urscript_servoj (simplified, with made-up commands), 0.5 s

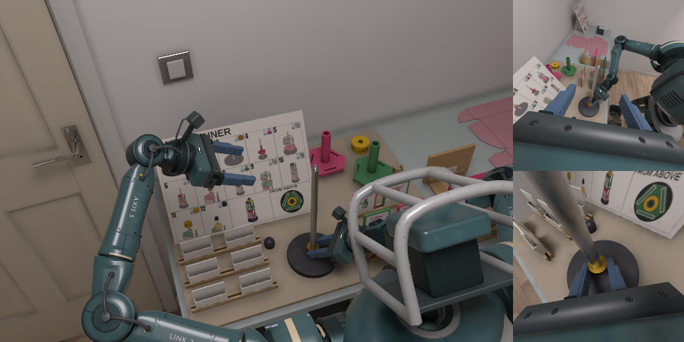R joints 78 34 -107 117 -157 39 65, 440 23 51, 48 60 -64, 77 -63 -1, 29. L joints 117 63 -90 90 -26 77 -55, 440 193 431, 1 -88 -48, -100 0 -2, 80. Torso joints 360. Base. Camera -299 335 1202, 67 -15 -73, -29 -96 -6
right: servoj([1.3618, 0.5947, -1.8738, 2.0481, -2.7380, 0.6872, 1.1389])
right: rq_move(187)
left: servoj([2.0350, 1.0978, -1.5676, 1.5771, -0.4616, 1.3492, -0.9549])
left: rq_move(70)
set_torso([0.360])
set_base([0.000, 0.000, 0.0000])

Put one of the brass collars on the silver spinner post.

right: servoj([1.3366, 0.5870, -1.8730, 2.0246, -2.7611, 0.6817, 1.1333])
right: rq_move(157)
left: servoj([2.0341, 1.0960, -1.5678, 1.5742, -0.4613, 1.3501, -0.9561])
set_base([0.000, 0.000, -0.0001])
